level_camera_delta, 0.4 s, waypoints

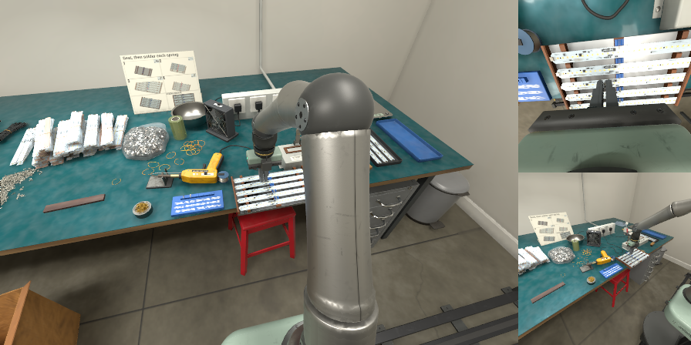R 15 575 563, -1 100 0, 98 1 21, 4. Base. Camera 641, 0 70 72, 100 0 0

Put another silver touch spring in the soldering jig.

R532518507500499499502 B500500500
